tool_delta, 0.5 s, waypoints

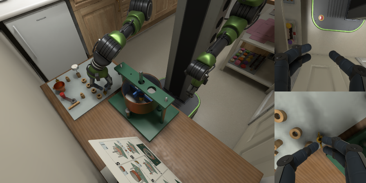R -194 574 463, 0 100 0, 98 0 18, 6, tips 0 -12 143, 12 12 145, -12 12 145. L 295 702 517, 0 100 0, 72 0 69, 36, tips 0 27 146, 12 -26 147, -12 -26 147. Base. Camera 1429, -3 80 60, 100 4 0

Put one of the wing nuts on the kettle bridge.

R500500519500500500508t500496502i500503501m500503501 L500500500500500500501t500501500i500500500m500500500 B500500500
